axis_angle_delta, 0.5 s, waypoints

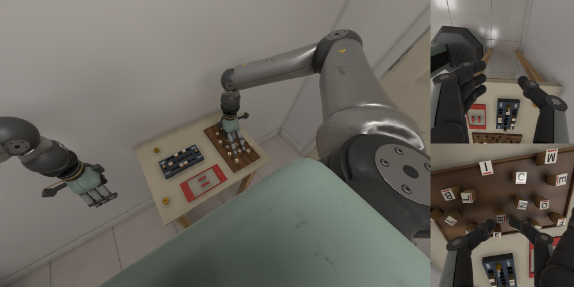R 479 -337 864, -6 0 -100, -100 7 6, 21, tips 0 -20 145, 23 103 129, 0 18 147, -23 102 129. L 471 199 949, 0 0 -100, 100 0 0, 52, tips 0 35 145, 23 -34 147, 0 -34 147, -23 -34 147. Base. Head -31 56. Camera 116 -38 1500, 48 -29 -83, -52 -85 0

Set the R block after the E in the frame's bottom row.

right position: 0.0 0.0 -1.9; gripper: 2.1; thumb: 0.0 0.0 0.0; index: 0.0 0.0 0.0; middle: 0.0 0.0 0.0; ring: 0.0 0.0 0.0
left position: 0.0 0.0 0.0; gripper: 5.1; thumb: 0.0 -0.1 0.0; index: 0.0 0.0 0.0; middle: 0.0 0.0 0.0; ring: 0.0 0.0 0.0
base: 0.0 0.0 0.0
